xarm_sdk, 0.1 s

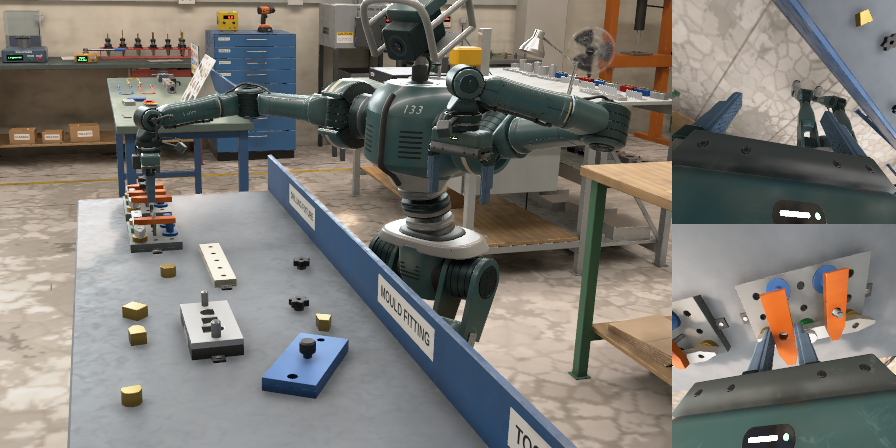R 407 -598 108, 1 0 -100, 49 87 1, 28. L 339 358 285, 0 0 -100, 0 -100 0, 110. Base. Camera 1629 1293 666, -69 -67 -27, -70 71 2
right.set_servo_cartesian([407.4, -597.9, 108.4, 179.5, 0.6, 150.6])
right.set_gripper_position(215)
left.set_servo_cartesian([339.2, 358.4, 284.9, 180.0, -0.1, 0.1])
left.set_gripper_position(850)
base.move(0.0, 0.0, 0.0)

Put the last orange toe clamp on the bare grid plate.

right.set_servo_cartesian([407.2, -596.9, 105.4, 179.5, 0.6, 150.1])
right.set_gripper_position(122)
left.set_servo_cartesian([339.0, 358.5, 285.0, 180.0, -0.1, 0.1])
base.move(0.1, 0.1, 0.0)
